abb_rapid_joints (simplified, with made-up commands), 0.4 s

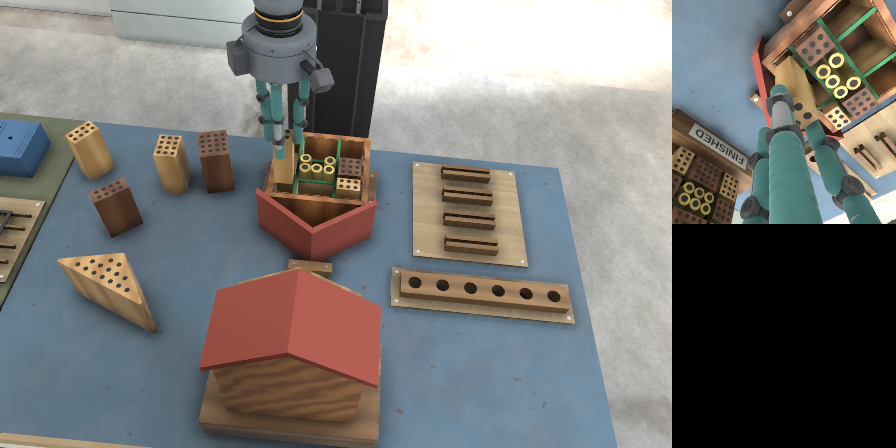R joints 31 -35 30 111 -10 40 84, 568 -51 1031, 9 1 -100, -100 1 -9, 38. Torso joints 873. Base. Camera 1177 45 1666, -58 0 -81, -8 100 6
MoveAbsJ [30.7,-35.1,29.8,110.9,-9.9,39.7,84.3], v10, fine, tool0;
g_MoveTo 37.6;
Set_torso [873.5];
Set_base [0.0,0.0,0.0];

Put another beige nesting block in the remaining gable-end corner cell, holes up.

MoveAbsJ [31.1,-35.4,36.0,112.7,-7.3,30.3,86.7], v150, fine, tool0;
g_MoveTo 28.3;
